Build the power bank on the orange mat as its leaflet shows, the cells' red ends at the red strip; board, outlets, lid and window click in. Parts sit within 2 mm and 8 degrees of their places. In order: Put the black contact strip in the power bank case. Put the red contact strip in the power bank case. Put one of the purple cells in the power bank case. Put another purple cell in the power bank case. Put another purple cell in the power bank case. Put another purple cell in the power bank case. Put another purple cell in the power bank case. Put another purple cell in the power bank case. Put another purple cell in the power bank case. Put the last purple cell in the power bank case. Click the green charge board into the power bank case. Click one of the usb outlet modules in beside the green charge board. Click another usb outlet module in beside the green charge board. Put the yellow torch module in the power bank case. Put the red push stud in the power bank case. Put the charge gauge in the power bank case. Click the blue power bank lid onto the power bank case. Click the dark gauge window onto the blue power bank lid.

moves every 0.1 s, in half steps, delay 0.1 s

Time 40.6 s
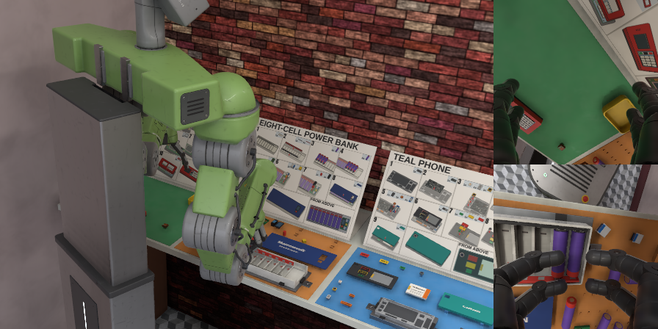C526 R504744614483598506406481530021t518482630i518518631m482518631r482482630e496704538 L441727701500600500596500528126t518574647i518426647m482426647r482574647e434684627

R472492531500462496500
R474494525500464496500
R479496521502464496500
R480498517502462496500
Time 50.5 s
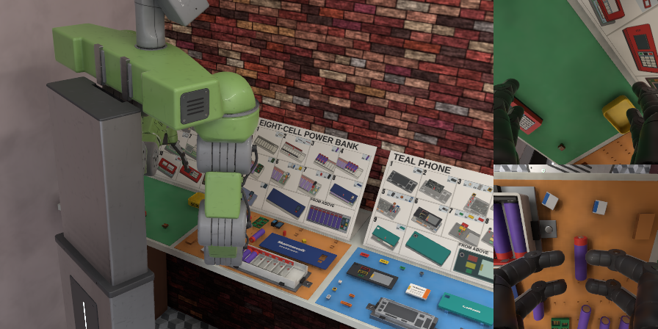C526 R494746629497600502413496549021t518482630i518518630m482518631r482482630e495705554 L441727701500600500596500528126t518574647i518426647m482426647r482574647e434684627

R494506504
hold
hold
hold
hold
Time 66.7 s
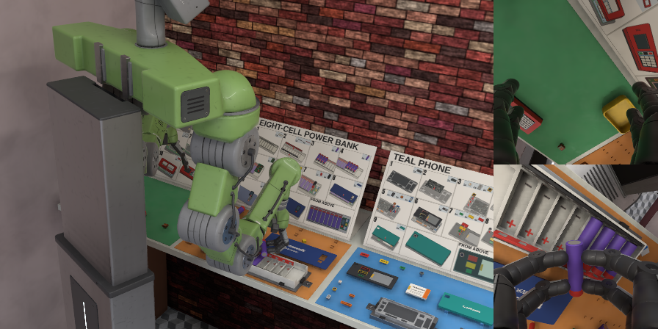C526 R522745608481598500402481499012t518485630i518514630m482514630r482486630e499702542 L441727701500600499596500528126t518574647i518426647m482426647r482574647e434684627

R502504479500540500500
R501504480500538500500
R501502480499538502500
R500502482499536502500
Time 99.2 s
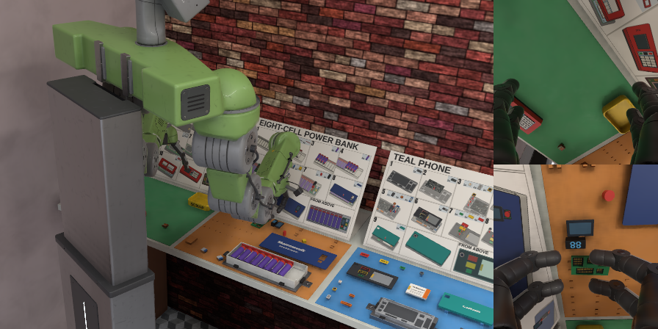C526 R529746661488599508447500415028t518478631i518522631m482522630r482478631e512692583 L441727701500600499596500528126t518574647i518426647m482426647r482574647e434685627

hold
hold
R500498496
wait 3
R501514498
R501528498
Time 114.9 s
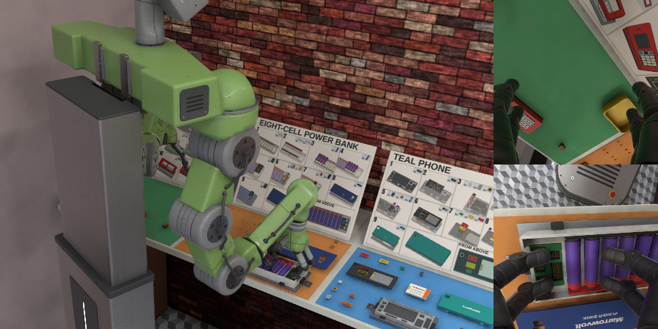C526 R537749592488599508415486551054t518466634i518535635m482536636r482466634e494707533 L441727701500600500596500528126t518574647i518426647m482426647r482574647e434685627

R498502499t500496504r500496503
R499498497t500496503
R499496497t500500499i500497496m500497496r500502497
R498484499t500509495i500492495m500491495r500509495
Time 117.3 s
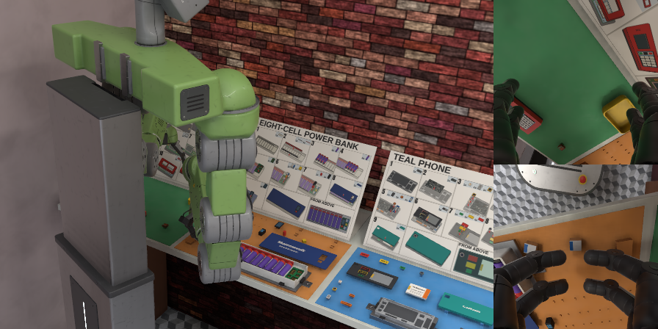C526 R482747621509599510425500566017t518483631i518516630m482516630r482483631e492710544 L441727701500600499596500528126t518574647i518426647m482426647r482574647e434685627

R500514500
R502528501502502501500
R501530498
R501524498
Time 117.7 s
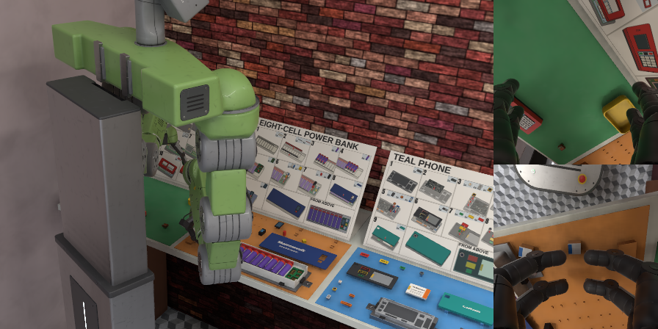C526 R482751622509599511425500566017t518483631i518516630m482516630r482483631e493710543 L441727701500600499596500528126t518574647i518426647m482426647r482574647e434685627

R499514497
hold
hold
Rt500504500i500498500m500497500r500503500
Rt500506500i500496500m500495500r500505500
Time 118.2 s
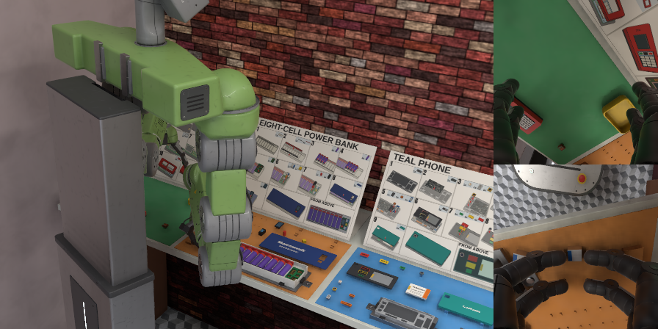C526 R482753622509599511425499567017t518483631i518516630m482516630r482484631e493711542 L441727701500600499596500528126t518574647i518426647m482426647r482574647e434685627

R501498498i500495500r500505500
Rt500504500i500495500m500495500r500505500
Rt500499500i500501500m500495500r500505500
Ri500501500m500495500r500505500
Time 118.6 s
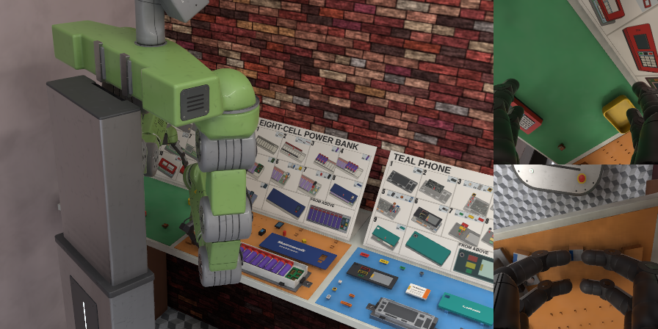C526 R482753622509599511425499567010t518488631i518514631m482511630r482489631e493711542 L441727701500600499596500528126t518574647i518426647m482426647r482574647e434685627

Rm500495500r500505500
Rt500501499i500498499m500499499r500501499
Rt500504498i500494497m500497497r500504497
Rt500505500i500495500m500497500r500503500
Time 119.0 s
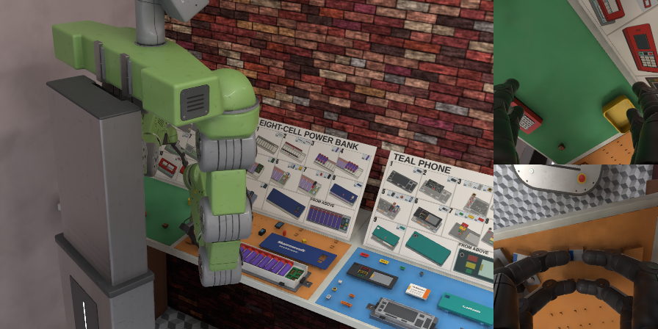C526 R482753622509599511425499567010t518488630i518514630m482507630r482493631e493711542 L441727701500600499596500528126t518574647i518426647m482426647r482574647e434685627

Rt500501500i500499500m500499500r500501500
Rt500503498i500495497m500496498r500504498
Rt500505496i500492495m500493495r500507495
Ri500491495m500492495r500508495
hold
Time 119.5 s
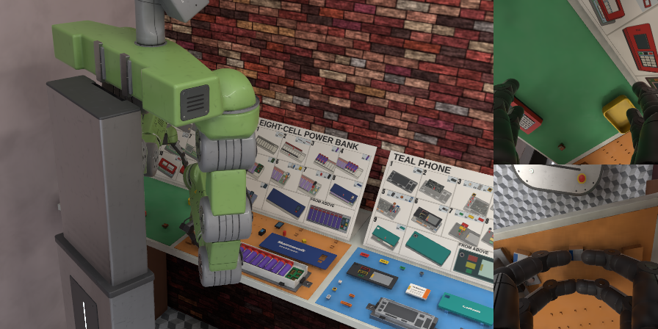C526 R482753622509599511425499566009t518488631i518513631m482506629r482494630e493711542 L441727701500600499596500528126t518574647i518426647m482426647r482574647e434685627

Rm500493496
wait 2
R508488493
R520476486500498500500
R542466474500496500500
R563462462500494500500
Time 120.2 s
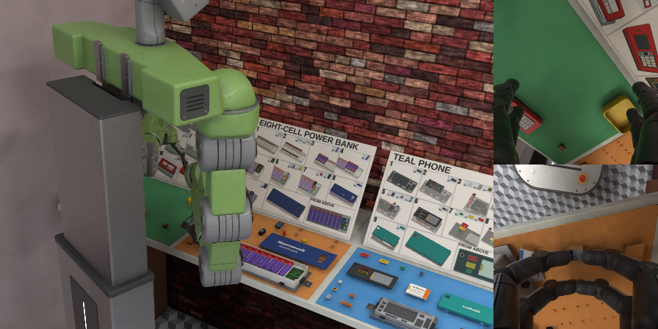C526 R484751621509599511425499566009t518488631i518513631m482506629r482494630e493711541 L441727701500600499596500528126t518574647i518426647m482426647r482574647e434685627

R578468454500494500500
R587476449498494499500
R593486448499492497500
R594492446499492497500
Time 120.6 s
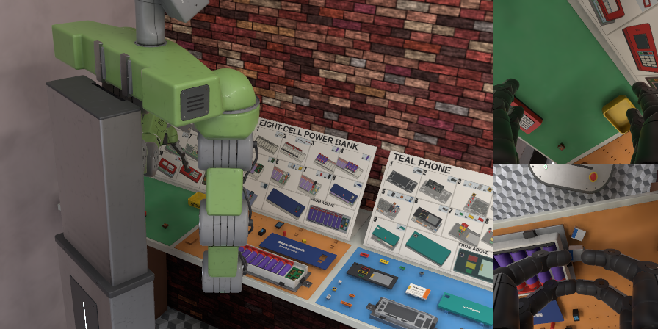C526 R499744612507599511422498563009t518488631i518513631m482506629r482494630e495710533 L441727701500600499596500528126t518574647i518426647m482426647r482574647e434685627

R594498446499492497500
R594500446499492497500
R594502446498492499500
R594504446498492499500
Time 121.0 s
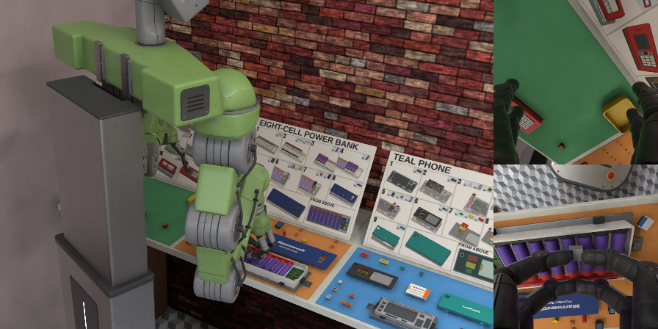C526 R521743600507599512418499557009t518488631i518513631m482506629r482494630e491709525 L441727701500600499596500528126t518574647i518426647m482426647r482574647e434685627

R589506450499494497500
R581508453499494497500
R566508461
R553506468499496497500
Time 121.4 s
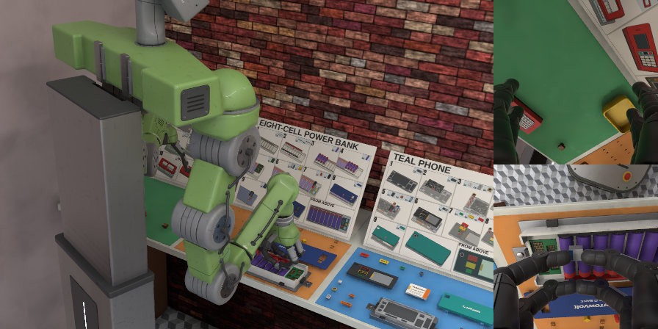C526 R536744592506599512415498553009t518488631i518513631m482506629r482494630e489709526 L441727701500600500596500528126t518574647i518426647m482426647r482574647e434685627

R537504478
R523502485
R511500492
hold
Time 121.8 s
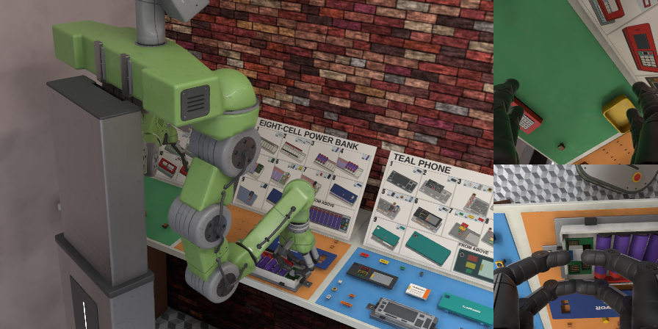C526 R545745587506599512415499552009t518488631i518513631m482506629r482494630e489709528 L441727701500600500596500528126t518574647i518426647m482426647r482574647e434685627

hold
hold
hold
R498508499500498500500
R498516499
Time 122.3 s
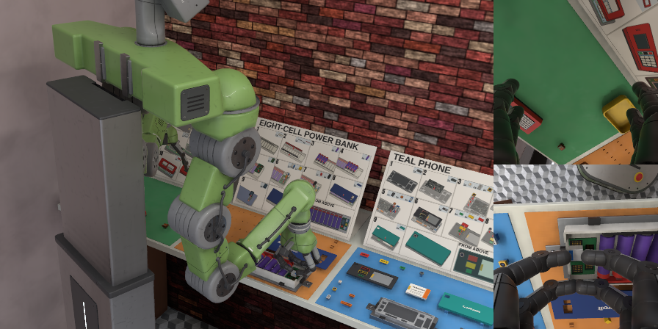C526 R545745587507599512415499552009t518488631i518513631m482506629r482494630e489709528 L441727701500600500596500528126t518574647i518426647m482426647r482574647e434685627

R498520499
R498518499
R498514499
R499514497
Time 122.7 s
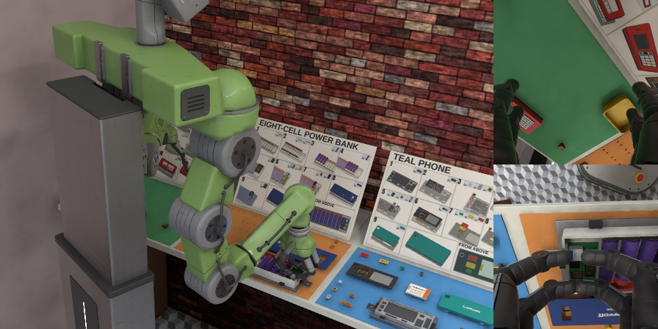C526 R545749587506599512414499551009t518488630i518513631m482506629r482494630e489709528 L441727701500600500596500528126t518574647i518426647m482426647r482574647e434685627

R499516497
R499520497
hold
hold
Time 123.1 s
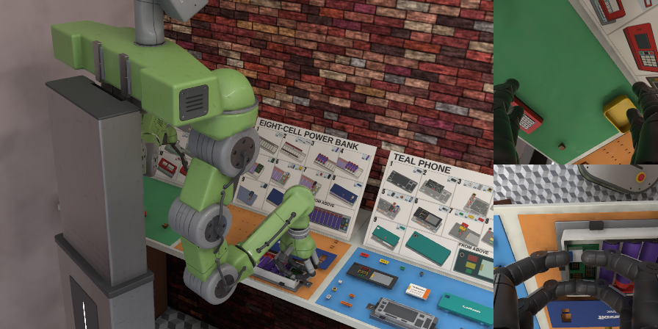C526 R545750587507599512414500551010t518488629i518514629m482506629r482494630e489709528 L440727701500600500596500528126t518574647i518426647m482426647r482574647e434685627

R499510497
R499504497
R499500497
R499498497t500504499i500493498m500495497r500505497
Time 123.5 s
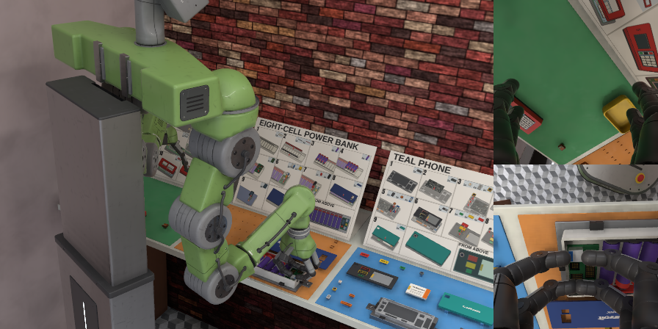C526 R545749587506599512414499551010t518488629i518514630m482506629r482494630e489709528 L441727701500600500596500528126t518574647i518426647m482426647r482574647e434685627

Rt500501499i500498499m500498499r500502499
Rt500499499i500500499m500501500r500499500
Rt500498499i500502499m500501500r500499500
Rt500497500m500502500r500498500
Rt500496500i500504500m500504500r500496500
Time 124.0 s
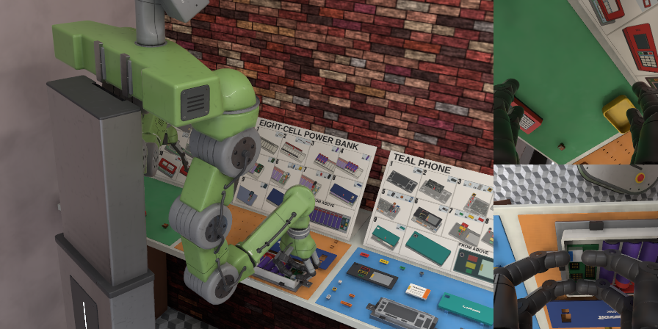C526 R545750587506599512414499551012t518487629i518514629m482507630r482493630e489709528 L441727701500600500596500528126t518574647i518426647m482426647r482574647e434685627

Rt500498501i500503501m500508500r500492500
Ri500501501
Rt500500501i500499501m500505501
Rm500503501
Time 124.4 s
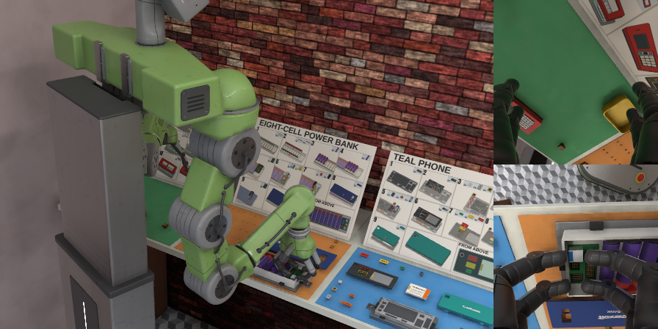C526 R545749587506599512414499551017t518484630i518517630m482515630r482485630e489709528 L441727701500600500596500528126t518574647i518426647m482426647r482574647e434685627

R498496499t500499500i500500501m500503500r500498500
R496484500498500499500t500499500i500501500m500502500
R487470503497502501500i500501500
R457466515496512503500r500499500
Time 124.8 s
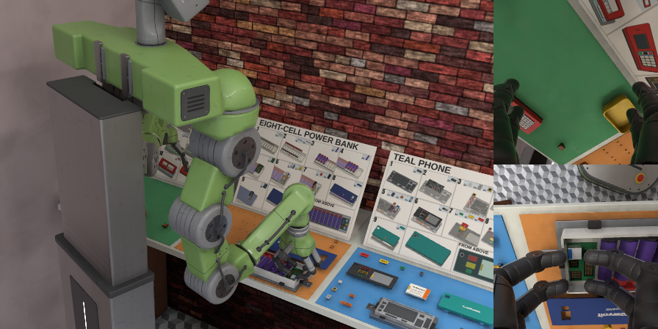C526 R544746587507599511414500552018t518483630i518517631m482517630r482483630e489709528 L441727701500600500596500528126t518574647i518426647m482426647r482574647e434685627

R428470525493524505500
R411480532489530508500
R405488534490532511500
R400494536492532512500
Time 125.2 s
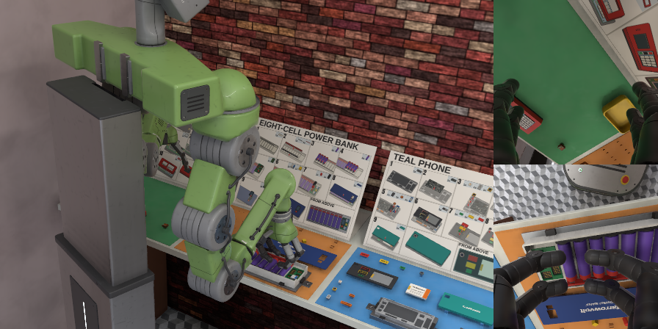C526 R528742593504600504426500567018t518483630i518517631m482517630r482483631e491707528 L441727701500600500596500528126t518574647i518426647m482426647r482574647e434685627

R396498536491534513500
R396500536491536513500
R398502535491534513500
R404508531494532513500
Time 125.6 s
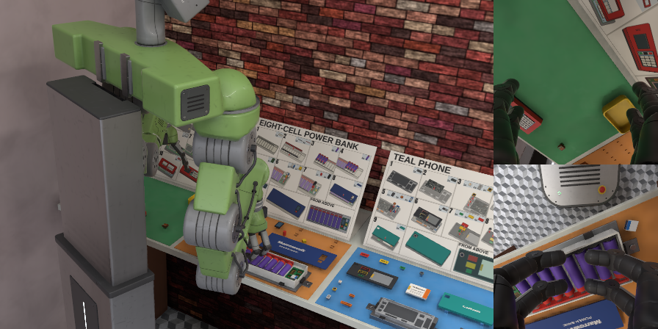C526 R506742601496600497444500583018t518483630i518517631m482517630r482483631e494705531 L441727701500600500596500528126t518574647i518426647m482426647r482574647e434685627

R413514528496528513500
R426518524496524512500
R441518520497518510500
R458514513498514508500
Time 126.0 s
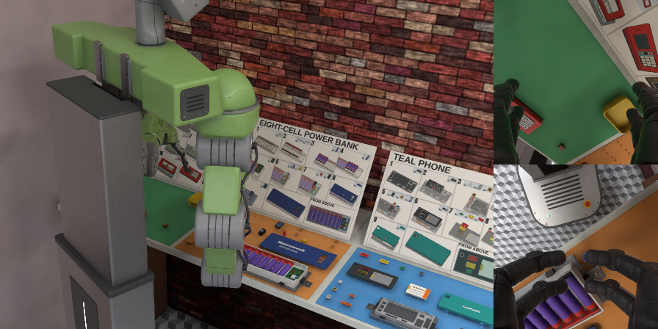C526 R492745606490599495458500591018t518483630i518517631m482517630r482483631e495707535 L441727701500600500596500528126t518574647i518426647m482426647r482574647e434685627

R474510507500508504500
R487504503501504503500
hold
hold
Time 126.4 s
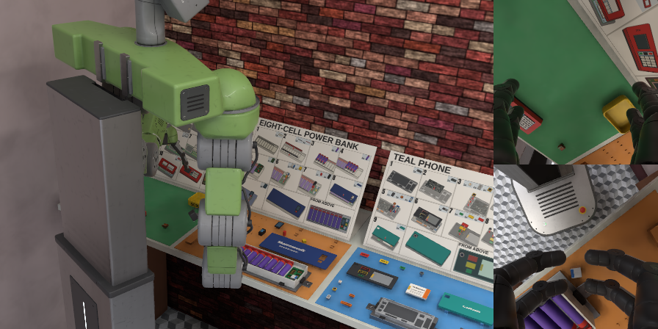C526 R487747608487599495463500593018t518483630i518517631m482517630r482483631e495709537 L441727701500600500596500528126t518574647i518426647m482426647r482574647e434685627

hold
R501514498500500500500
R501530498
R501532498500502500500
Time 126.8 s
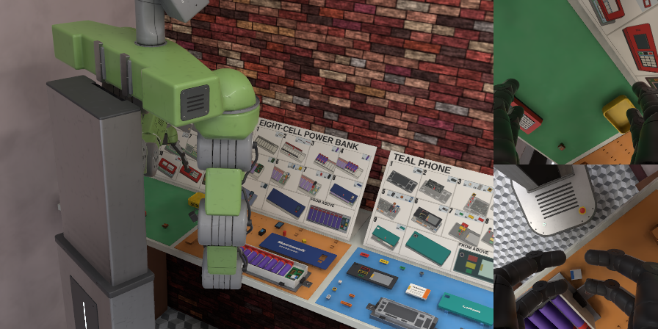C526 R487749607487599495463500593018t518483630i518517631m482517630r482483631e495709537 L441727701500600500596500528126t518574647i518426647m482426647r482574647e434685627

R499524497
R499512497
hold
hold
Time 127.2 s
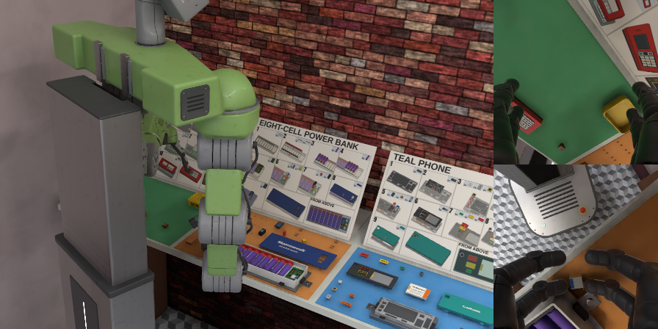C526 R487753607487599495464500593018t518483630i518517631m482517630r482483631e495711536 L441727701500600499596500528126t518574647i518426647m482426647r482574647e434685627

Rt500503500i500497500m500497500r500503500
Rt500505500i500495500m500495500r500505500
hold
Rt500504500i500495500m500495500r500505500
Ri500495500m500498500r500502500
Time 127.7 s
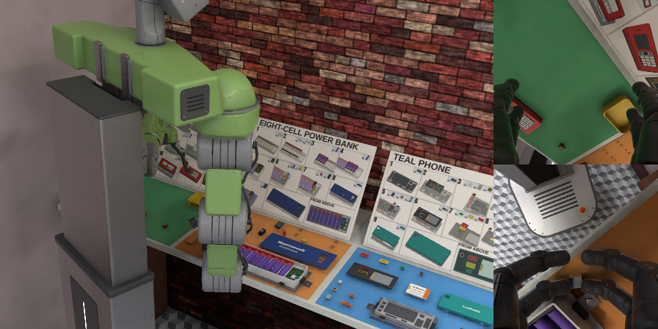C526 R487753608487599495464500593008t519488630i518512631m482513631r482487631e495711536 L441727701500600499596500528126t518574647i518426647m482426647r482574647e434685627

Rt500503501i500495500m500500499r500500499
Rt500503500i500495500m500500499r500500499
Rt500504500i500495500
Rt500504500
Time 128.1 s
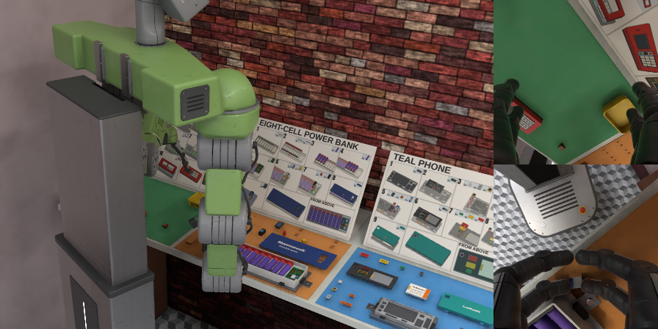C526 R487753607487599495464500593000t519492631i518506631m482513630r482487630e495711536 L441727701500600499596500528126t518574647i518426647m482426647r482574647e434685627

Rt500504500
Rt500500499i500498498m500498499r500502499
Rt500500498i500496497m500497499r500503499
Rt500501498i500495497m500496499r500504499
hold
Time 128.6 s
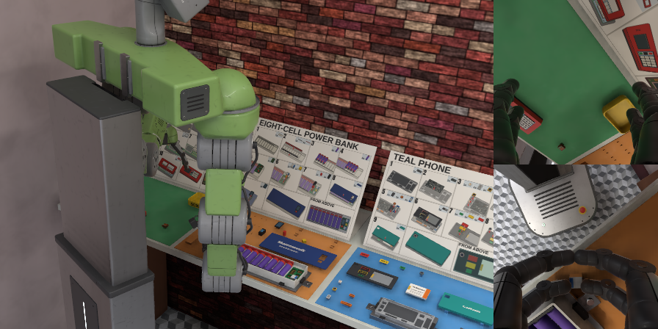C526 R487753607487599495464500593000t519492631i518506631m482513630r482487630e495711536 L441727701500600499596500528126t518574647i518426647m482426647r482574647e434685627

hold
R502482496
R507462495500498500500
R531448486500490500500r500504498
R561444476500480500500
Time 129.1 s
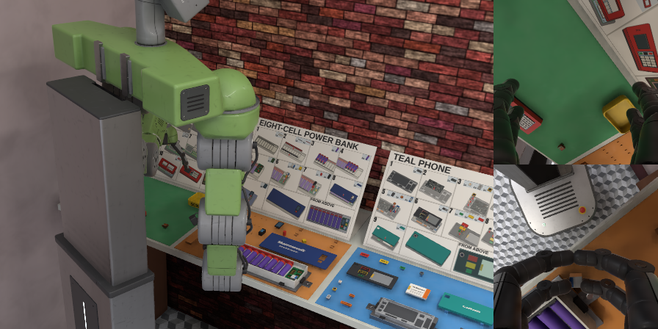C526 R488748607487599495463500593000t519492630i518505630m482513631r482487631e495708537 L441727701500600499596500528126t518574647i518426647m482426647r482574647e434685627

R585452468500472500500
R595466465500468500500i500497498
R604484462500466500500t500501499
R608494462499464502500
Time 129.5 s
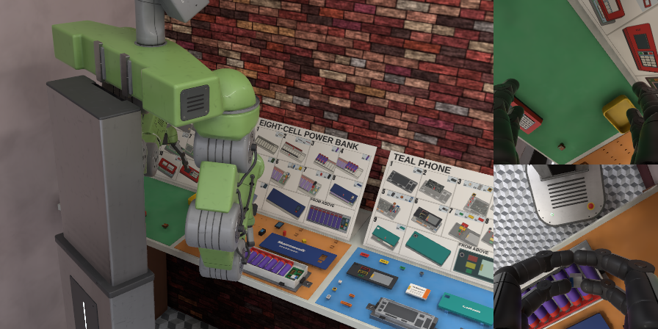C526 R506739601487599493445499584000t519492630i518505630m482513631r482487631e495697534 L441727701500600499596500528126t518574647i518426647m482426647r482574647e434685627

R610500463500462500500
R607504464498464499500
R601512463499466497500i500498499
R593518465498470499500
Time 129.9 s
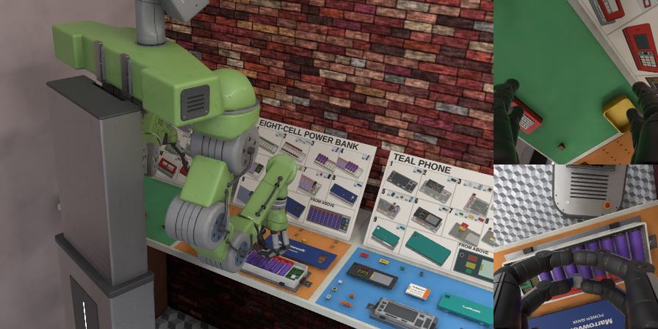C526 R528739594488599489426498567000t519492630i518505630m482513631r482487631e496692536 L441727701500600499596500528126t518574647i518426647m482426647r482574647e434685627

R579524472500474500500
R562524477501480498500
R542522483499486497500
R526514488499492497500
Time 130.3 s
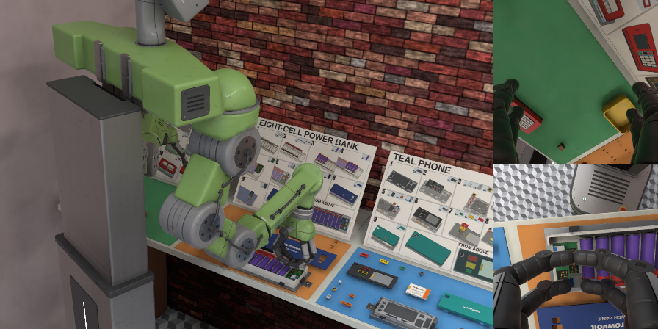C526 R543744588489599488416497554000t519492630i518505630m482513631r482487631e499693539 L441727701500600500596500528126t518574647i518426647m482426647r482574647e434685627

R512506495
R504502497501498498500
hold
hold
